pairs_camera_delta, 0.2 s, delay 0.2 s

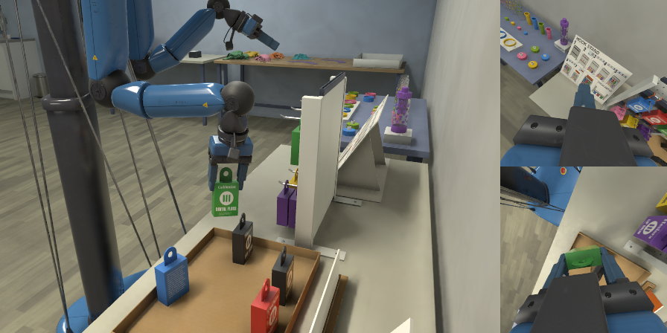R -60 42 927, -15 85 51, 96 -1 29, 60. L 84 -415 1290, 84 48 26, 12 31 -94, 0. Base. Camera 1301, 0 -93 -38

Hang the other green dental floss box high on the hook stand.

R: position x=+17 y=-37 z=+5 rotation rx=-6.5 ry=+25.6 rz=+7.9 grip=-6 | L: grip=+1 | base forward=+0 left=+0 turn_left=+0.0
